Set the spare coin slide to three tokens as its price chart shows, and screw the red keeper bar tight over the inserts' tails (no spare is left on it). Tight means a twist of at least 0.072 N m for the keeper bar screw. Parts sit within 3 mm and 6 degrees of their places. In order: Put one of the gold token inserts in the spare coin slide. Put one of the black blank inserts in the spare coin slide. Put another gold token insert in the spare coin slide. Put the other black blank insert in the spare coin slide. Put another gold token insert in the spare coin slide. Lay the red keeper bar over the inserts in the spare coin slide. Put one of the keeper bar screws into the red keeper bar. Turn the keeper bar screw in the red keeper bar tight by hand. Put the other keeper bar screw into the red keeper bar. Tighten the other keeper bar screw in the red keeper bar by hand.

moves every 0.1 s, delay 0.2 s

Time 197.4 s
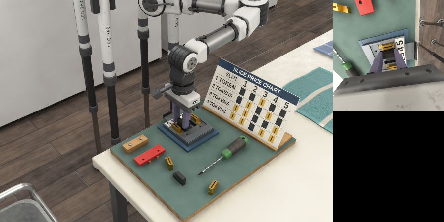C539 R513714501500600499437501577032e573653569

R500502501
R500501501
R500500501
R499499501
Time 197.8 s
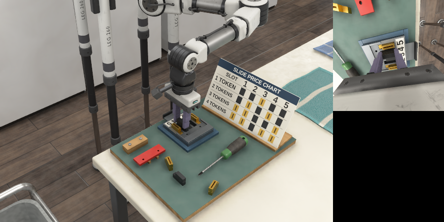C539 R513714501500600498437501577032e573653570

R498497502501500500500
R498496502501500499500
R499497502
R500499501501500500500
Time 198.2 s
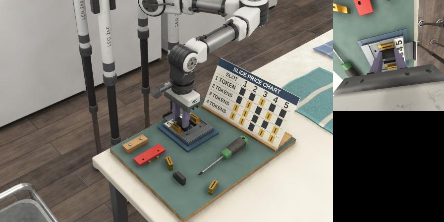C539 R513713501500600500437500577032e573653569

R500500500
hold
hold
R500503499499499500500
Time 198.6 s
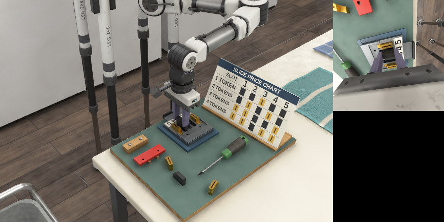C539 R513713502500600501437499577032e573652569

R500505499
R500506500
R500505500
hold
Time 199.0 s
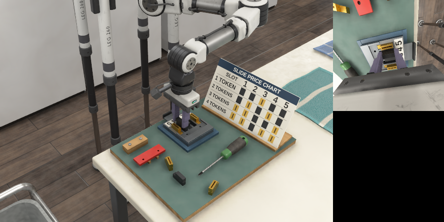C539 R512714501500600500436500577032e573653569

hold
R500506500e501500501
R500510500e501502501
R500513500e500506499
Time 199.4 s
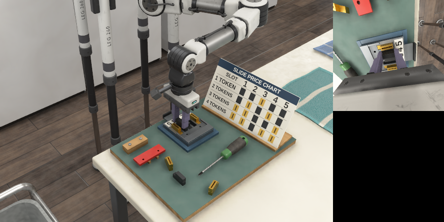C539 R512714501500600500436500577032e573653569

R500516500e500507499
R500517500
R500518500
R500516501
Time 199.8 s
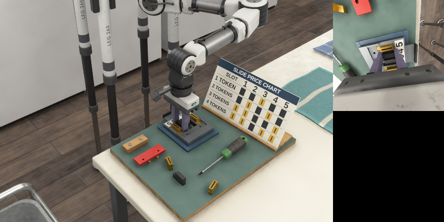C539 R512717501500600499436501577032e573653569

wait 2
R500508500
R500502500501500501514
R500500500
hold
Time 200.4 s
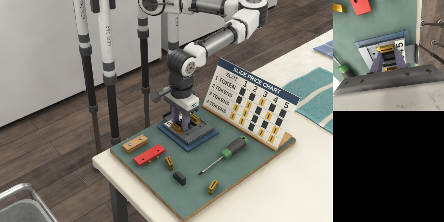C539 R512717501500600499436501577032e573654569

R500500500500500500500
hold
hold
R500498500
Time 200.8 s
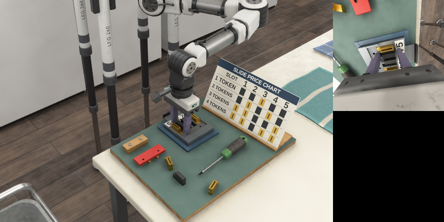C539 R513717501500600500436500577046e573654569

R500489499500499500500
R502481495500494500507
R506481484499481499500e495487493
R511487472499468498500e490486485
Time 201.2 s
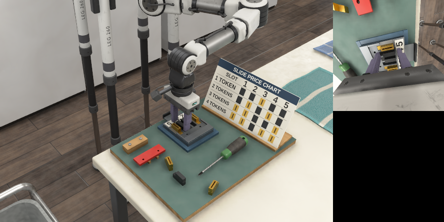C539 R513714501500600500435500576046e573653569

R513493463499460498500e488491481
R514497459498458498500e485495477
R513498455498458498500e483498475
R513497453498457499500e480498473
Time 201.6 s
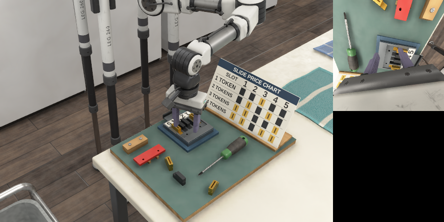C539 R517709489502600499407503537053e570649564

R513498451498457500500e478499473
R515499450497457501500e476501472
R517500450498458502500
R519501450498458502500
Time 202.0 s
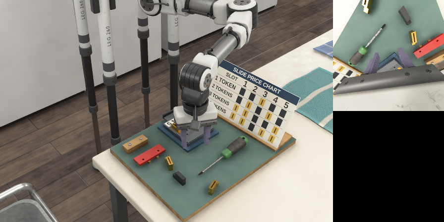C539 R523708468504600499403503475053e561648552

R519503452499460502500
R517504456499464501500
R512509470499475501500
R507513484499486500500
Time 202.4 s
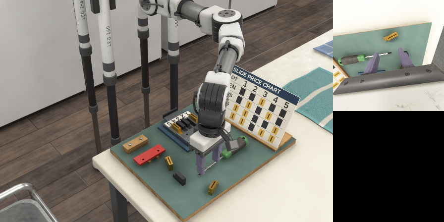C539 R530708448500600500434500424053e548651539

R504510494
R501504498500499500500
hold
hold
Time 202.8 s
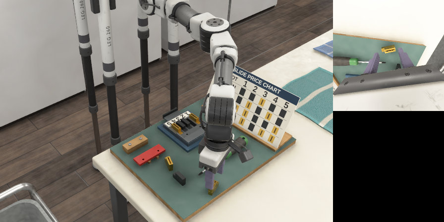C539 R533712441500600499450499413053e538655532

R498506498499500500500e500500500
R497512497e498501499
R498514498499501500500e500506499
R500512499e501507500
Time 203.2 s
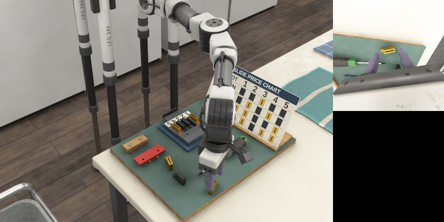C539 R532714441500600499450499413053e538655532

R501507500
hold
hold
R500500500500500500460
